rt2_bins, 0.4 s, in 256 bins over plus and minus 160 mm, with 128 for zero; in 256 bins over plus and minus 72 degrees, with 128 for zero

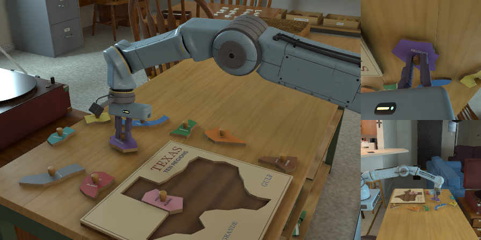R 767 31 35, -3 20 -98, 98 17 0, 14. Base. Camera 205 698 530, 44 -77 -47, -87 -49 0

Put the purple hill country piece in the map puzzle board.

0 98 140 157 128 128 153 255 128 128 128
